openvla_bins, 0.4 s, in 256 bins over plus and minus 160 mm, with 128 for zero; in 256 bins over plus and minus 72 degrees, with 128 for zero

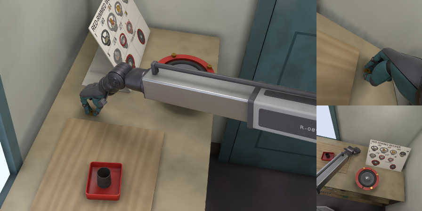R -234 20 1457, -6 72 69, -89 -36 30, 11, tips 16 35 122, 23 61 123, 6 61 123, -8 29 71, -17 30 63. Base. Camera 1059, 7 -72 -70

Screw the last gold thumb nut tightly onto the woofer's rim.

131 96 97 128 128 128 0 128 128 128 128 128 128 128 128 128 128 128 128 128 129 128 128 128 128
